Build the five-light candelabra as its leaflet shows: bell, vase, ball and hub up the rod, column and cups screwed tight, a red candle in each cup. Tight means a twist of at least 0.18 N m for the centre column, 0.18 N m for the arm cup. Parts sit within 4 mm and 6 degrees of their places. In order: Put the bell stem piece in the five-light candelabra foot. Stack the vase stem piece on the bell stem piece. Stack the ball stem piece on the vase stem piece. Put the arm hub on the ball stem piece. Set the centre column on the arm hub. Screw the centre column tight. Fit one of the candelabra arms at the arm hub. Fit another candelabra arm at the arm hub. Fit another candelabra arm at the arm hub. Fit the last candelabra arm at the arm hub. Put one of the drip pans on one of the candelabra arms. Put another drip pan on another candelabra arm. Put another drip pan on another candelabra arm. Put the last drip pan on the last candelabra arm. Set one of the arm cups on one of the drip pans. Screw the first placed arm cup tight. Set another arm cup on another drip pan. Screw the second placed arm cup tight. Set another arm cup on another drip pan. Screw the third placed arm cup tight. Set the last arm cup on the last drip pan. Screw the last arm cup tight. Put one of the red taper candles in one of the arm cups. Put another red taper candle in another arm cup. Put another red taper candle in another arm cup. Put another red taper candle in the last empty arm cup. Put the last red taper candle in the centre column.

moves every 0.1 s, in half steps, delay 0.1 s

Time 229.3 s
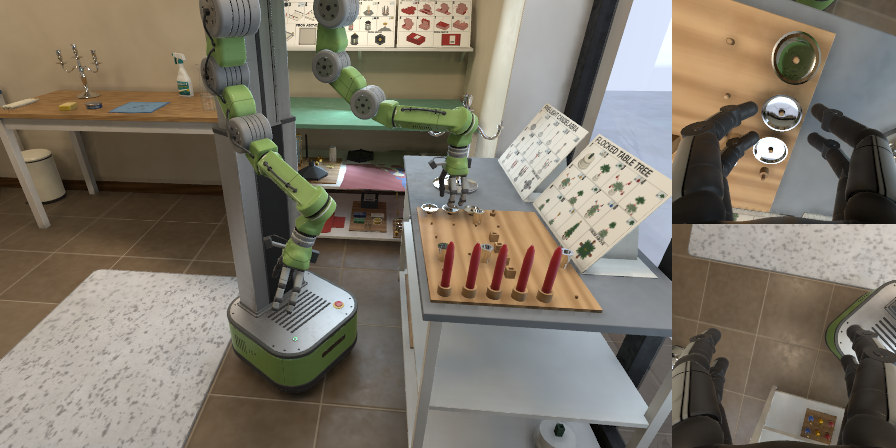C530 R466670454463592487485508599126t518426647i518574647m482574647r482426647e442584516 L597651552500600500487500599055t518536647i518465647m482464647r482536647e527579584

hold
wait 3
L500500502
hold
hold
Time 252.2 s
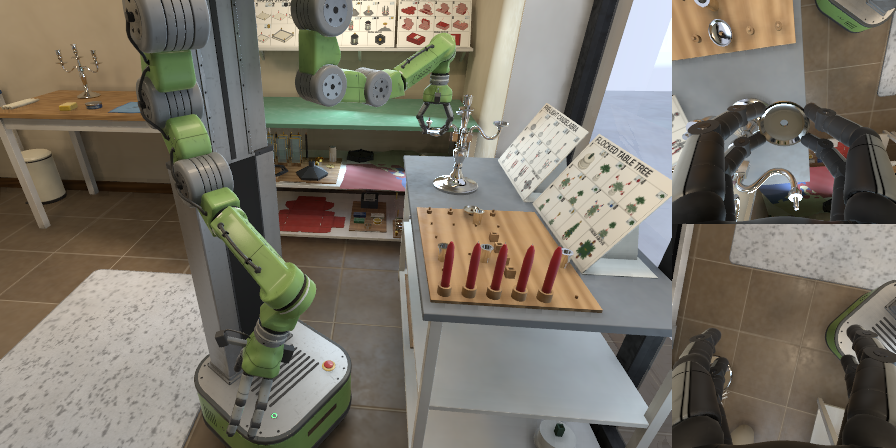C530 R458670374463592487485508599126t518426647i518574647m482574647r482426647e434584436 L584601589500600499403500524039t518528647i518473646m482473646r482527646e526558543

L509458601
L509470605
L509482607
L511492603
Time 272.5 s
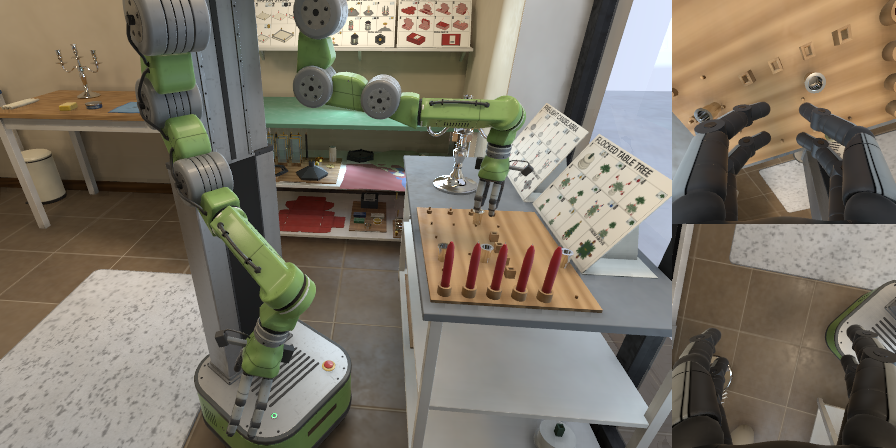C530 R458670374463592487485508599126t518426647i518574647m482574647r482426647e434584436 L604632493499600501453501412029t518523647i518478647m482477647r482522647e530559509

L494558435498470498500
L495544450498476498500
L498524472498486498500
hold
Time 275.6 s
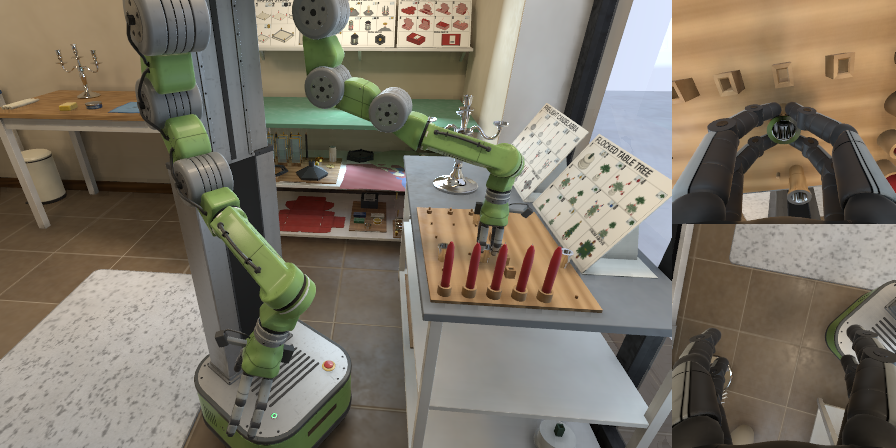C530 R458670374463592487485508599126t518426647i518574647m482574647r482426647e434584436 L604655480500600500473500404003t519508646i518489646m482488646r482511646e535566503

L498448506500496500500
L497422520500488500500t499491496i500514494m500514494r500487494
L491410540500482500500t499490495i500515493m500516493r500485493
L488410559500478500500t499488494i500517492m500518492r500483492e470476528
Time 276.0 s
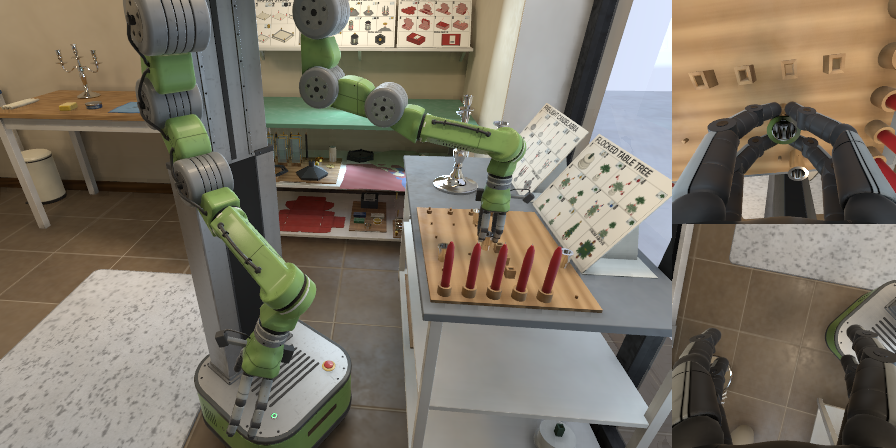C530 R458670374462592487485508599126t518426647i518574647m482574647r482426647e434584436 L604644483500600500478500402003t519508646i518489646m482488646r482511646e533563504

L485420575500476500500i500518491m500519491r500482491e470484530
Re500504500 L484430585500476502500e474480530
L484438591502476502500e478482529
L484444595502476502500e480492529
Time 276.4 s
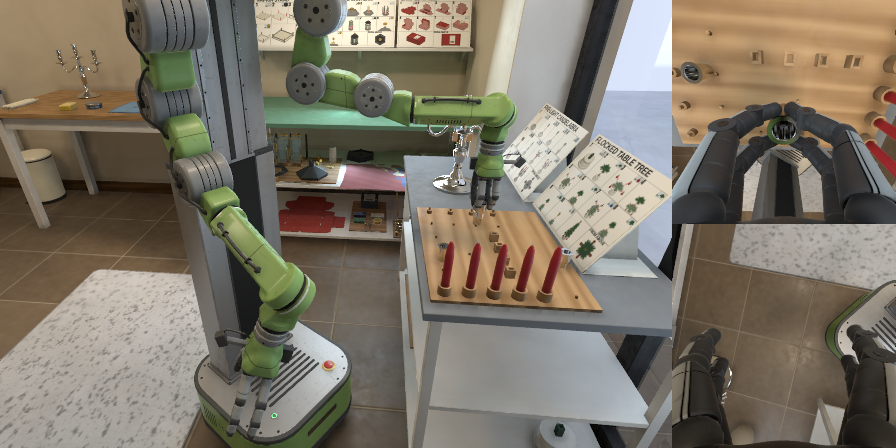C530 R458670374462592487485508599126t518426647i518574647m482574647r482426647e434583436 L601628498501600499494499400001t520507646i518490645m482489646r482511646e525558511

Re500498500 L482446597502476502500e482508527
Re500498500 L482448599500476502500e486514527
L481452601500476502500e490504525
Re502496498 L481456603502476502500e496502526
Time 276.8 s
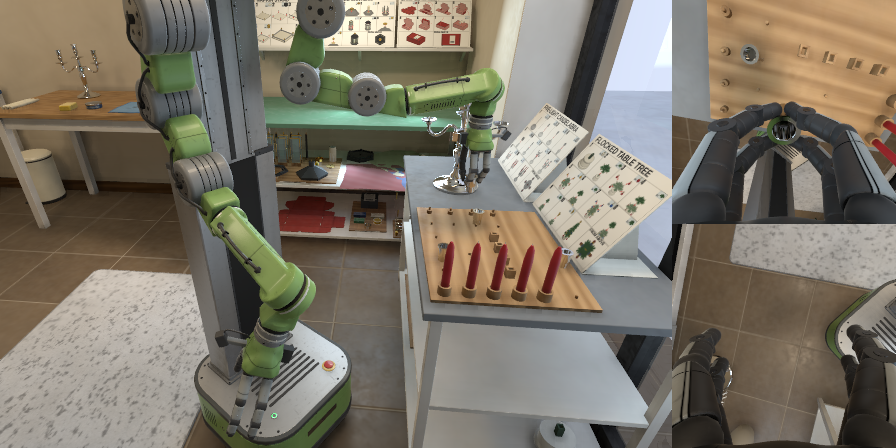C530 R458670374463592487485508599126t518426647i518574647m482574647r482426647e434584436 L598617518501600499511499401001t520507646i518490645m482489646r482511646e521559517

L481460605502476502500e498496526
L481462605502476500500e502492528
L481464605502476500500e506494528
L481466605502476500500e510494531
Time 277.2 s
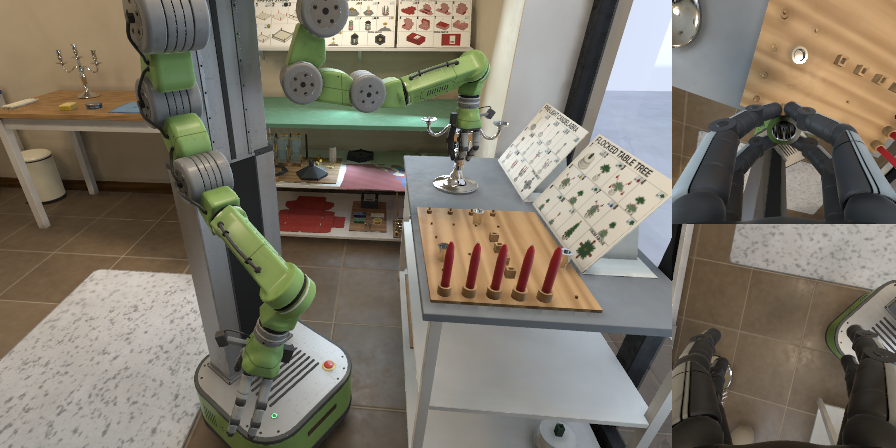C530 R458670374463592487485508599126t518426647i518574647m482574647r482426647e434583435 L594609540501600499528499404001t520507646i518490645m482489646r482511646e520558522

L481468605502476502500e514488535
L481466605502476502500e516482537
L481468603500476500500e515482539
L481468603500476500500
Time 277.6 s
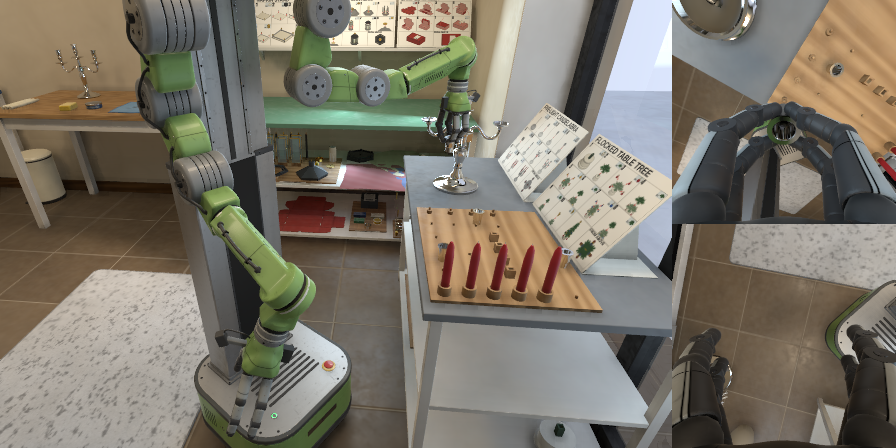C530 R458670374463592487485508599126t518426647i518574647m482574647r482426647e434583435 L591602562500600500544500410001t520507646i518490645m482489646r482511646e522556529

Re498508502 L481466605502476500500t499490495i500515493m500515493r500485493
L481464605502476500500t499492496i500513494m500513494r500487494
L481466603502478500500t499490495i500515493m500515493r500485493
L481466603502478498500t499489495i500517492m500517492r500483492
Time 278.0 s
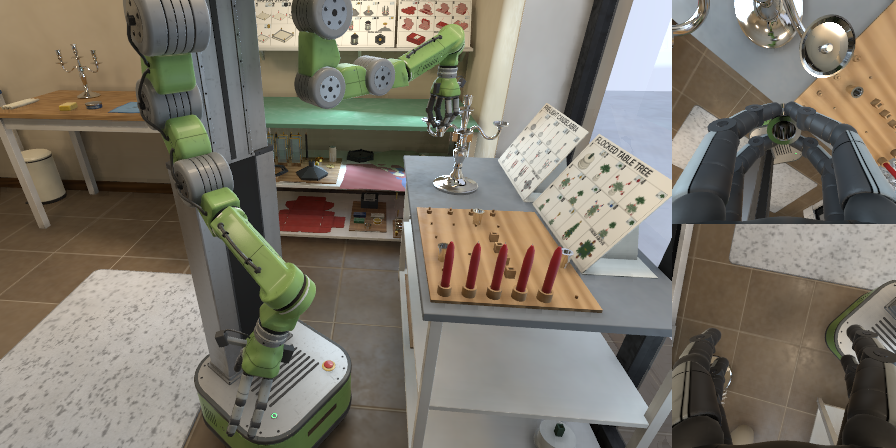C530 R458670374463592487485508599126t518426647i518574647m482574647r482426647e434584436 L588596583500600499559499419002t520507646i518490645m482489646r482511646e526551539

L481466603502476498500m500518492r500482492
L481466603502476500500
L482466599502478500500
L484470585502480498500
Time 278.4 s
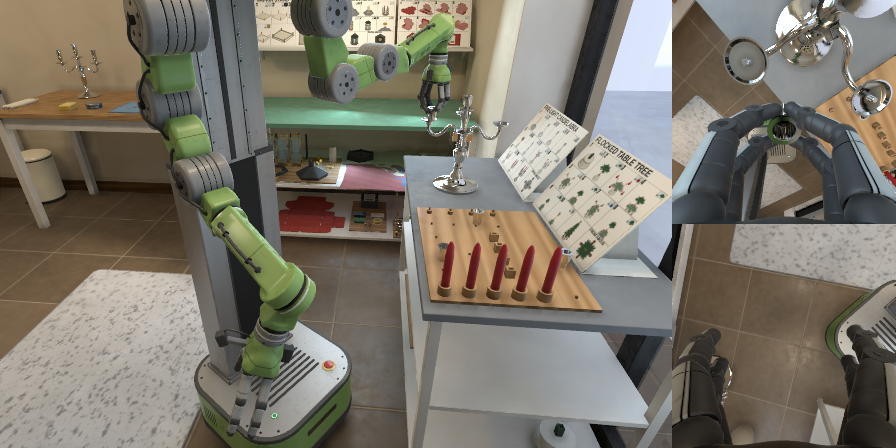C530 R458670374463592487485508599126t518426647i518574647m482574647r482426647e434584436 L584589605500600499572500430001t520507646i518490645m482489645r482511646e530544552

L488476565502484498500
L492486536
hold
Lt499490495i500514493m500515493r500485493
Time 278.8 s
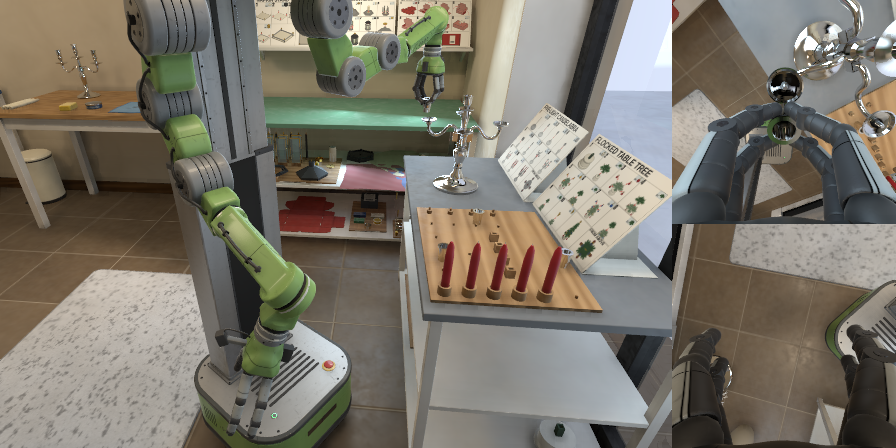C530 R458670374463592487485508599126t518426647i518574647m482574647r482426647e434584436 L582586617500600499578499437001t520507646i518490645m482489645r482511646e532538561

L500498496502500500500t499492497i500512495m500512495r500488495
hold
L500500502
L507506514498500496500
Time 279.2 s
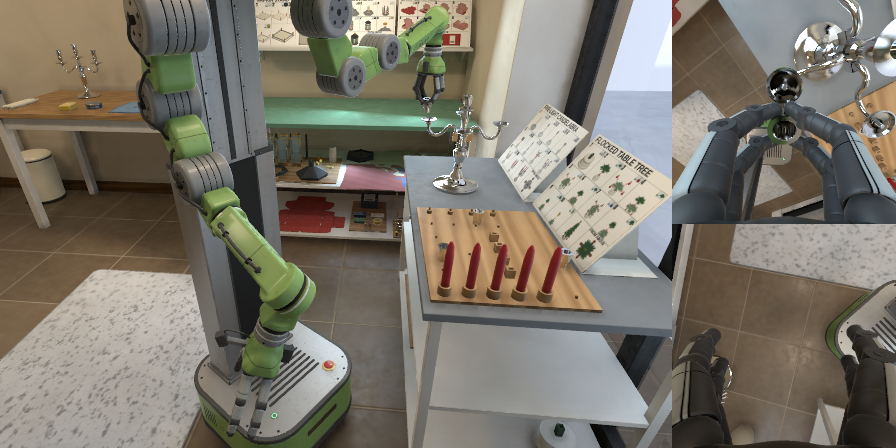C530 R458670374463592487485508599126t518426647i518574647m482574647r482426647e434584436 L583586616500600500578500437002t520508646i518490646m482489646r482511646e532538560

L516514527496500494500
L516522527t499491495m500513494r500486494
L513524519498500496500t499490495i500515493m500515493r500485493
L505516508t499489494i500517492m500517492r500483492
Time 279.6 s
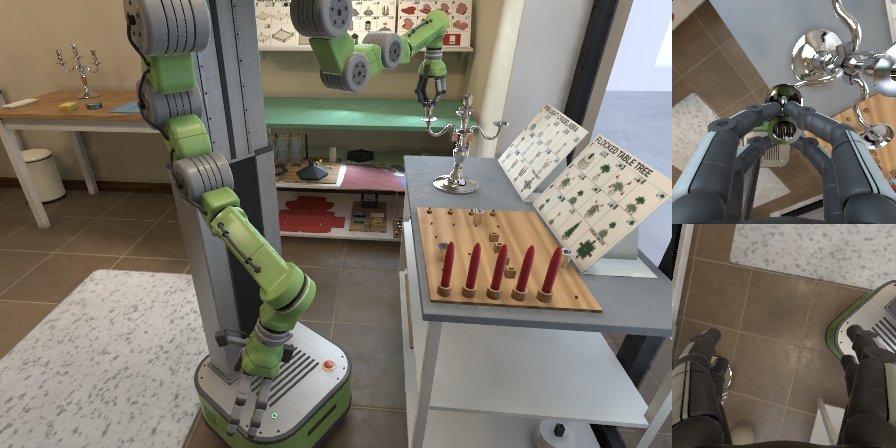C530 R458670374463592487485508599126t518426647i518574647m482574647r482426647e434584436 L586589621502600498578497437002t520507646i518490646m482489646r482511646e534538564

Lt498488494m500518492r500482491
Lt498490495i500515493m500515493r500485493
Lt499493497i500512495m500512495r500488495
hold
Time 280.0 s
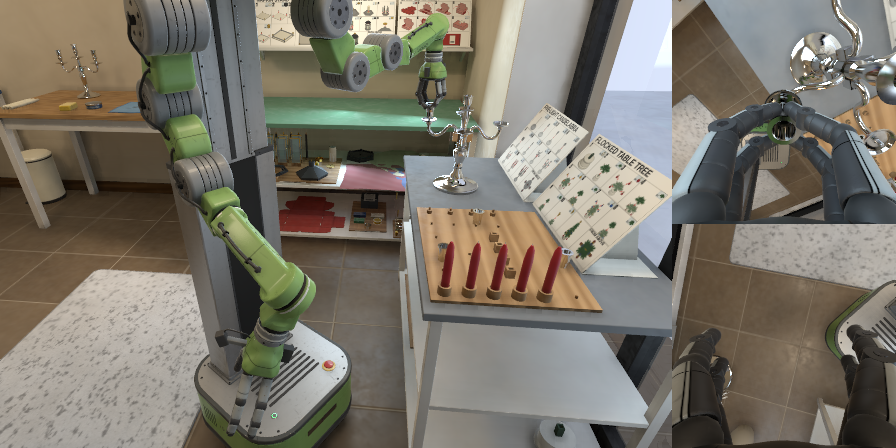C530 R458670374463592487485508599126t518426647i518574647m482574647r482426647e434584436 L587591622504600498578496437001t520507646i518490646m482489646r482511646e534539565

hold
L498502500
L498506500
L498514498
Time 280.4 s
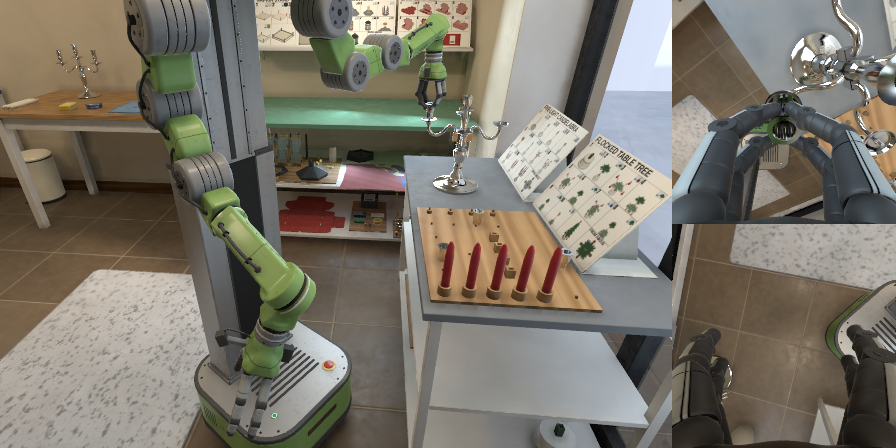C530 R458670374462592487485508599126t518426647i518574647m482574647r482426647e434584436 L587591622504600498578496437002t520507646i518490646m482489646r482511646e534539565

L498518498
L498512498
hold
Lt498491496i500514494m500514494r500486494
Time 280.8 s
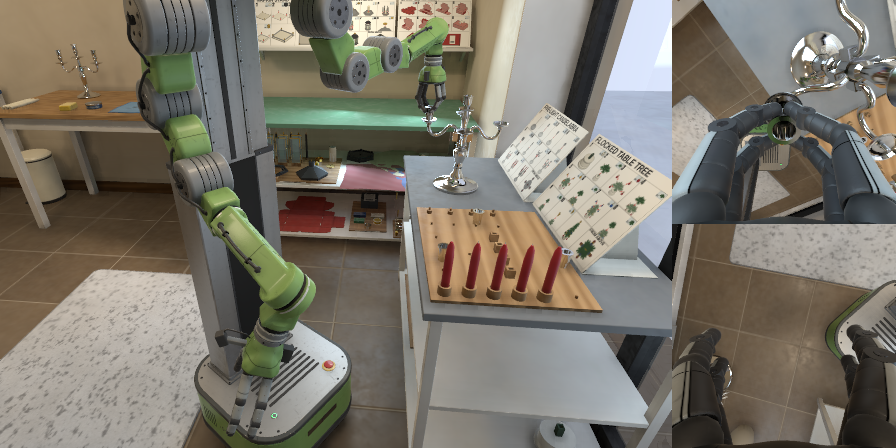C530 R458670374463592487485508599126t518426647i518574647m482574647r482426647e434584436 L587594622504600498578496437002t520507646i518490646m482489646r482511646e534541565

Lt498492496i500512495m500512495r500488495
L498500500500504500500t499490495i500515493m500515493r500485493
L498500500500522500500t499489494i500517492m500517492r500483492
L498500498502546498500m500518492r500482492
L498500498502576496500t499490495i500516493m500516493r500484493
